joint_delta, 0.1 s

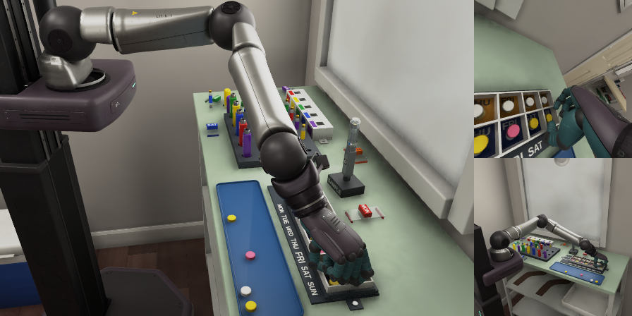R joints -5 88 -66 77 116 35 -64, 621 -351 23, -3 -14 -99, 85 -52 5, 14, tips 16 27 106, 17 67 108, 6 43 73, -10 41 62, -21 38 57. Torso joints 790. Base. Camera 494 -867 571, -7 86 -51, 100 8 -1

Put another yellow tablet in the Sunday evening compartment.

R496495499507500502498498t501501500i501497499m500500498r500500501l500501500 B500500500
